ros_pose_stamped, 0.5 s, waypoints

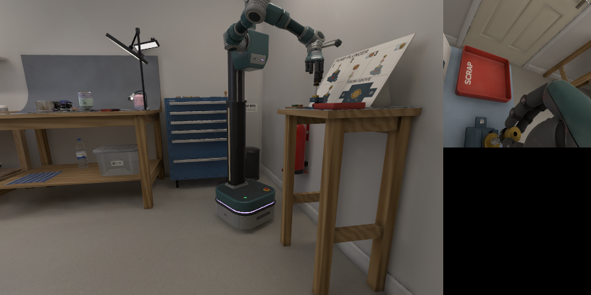R 587 -88 991, 0 0 -100, 57 -82 -1, 11, tips 16 33 124, 24 57 125, 6 60 125, -10 43 56, -22 42 51. Base. Camera 1120 -1023 884, -79 57 -20, 59 81 -2
pose: {position: {x: 0.5869, y: -0.0878, z: 0.9910}, orientation: {x: -0.955, y: -0.296, z: 0.001, w: 0.002}}
gripper: {position: 0.0109}
thumb: {thumb_x: 0.0163, thumb_y: 0.0330, thumb_z: 0.1236}
index: {index_x: 0.0243, index_y: 0.0575, index_z: 0.1249}
middle: {middle_x: 0.0064, middle_y: 0.0604, middle_z: 0.1250}
ring: {ring_x: -0.0105, ring_y: 0.0425, ring_z: 0.0559}
little: {little_x: -0.0222, little_y: 0.0423, little_z: 0.0508}
base: {forward: 0.0000, left: 0.0000, turn_left: 0.000}

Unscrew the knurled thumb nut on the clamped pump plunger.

pose: {position: {x: 0.5845, y: -0.0872, z: 0.9918}, orientation: {x: -0.657, y: -0.754, z: -0.003, w: 0.001}}
gripper: {position: 0.0000}
thumb: {thumb_x: 0.0142, thumb_y: 0.0479, thumb_z: 0.1187}
index: {index_x: 0.0227, index_y: 0.0509, index_z: 0.1223}
middle: {middle_x: 0.0063, middle_y: 0.0514, middle_z: 0.1214}
ring: {ring_x: -0.0107, ring_y: 0.0427, ring_z: 0.0558}
little: {little_x: -0.0217, little_y: 0.0419, little_z: 0.0510}
